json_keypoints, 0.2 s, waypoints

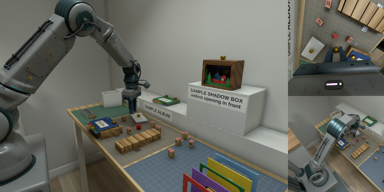R 578 146 101, 0 1 -100, -84 -54 -1, 20. Base. Camera 198 -605 408, 50 83 -26, 86 -52 -2
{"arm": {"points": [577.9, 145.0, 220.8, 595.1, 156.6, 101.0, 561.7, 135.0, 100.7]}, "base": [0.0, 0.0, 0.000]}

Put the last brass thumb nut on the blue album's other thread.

{"arm": {"points": [541.5, 177.1, 221.7, 546.1, 187.1, 101.8, 537.0, 168.9, 101.6]}}
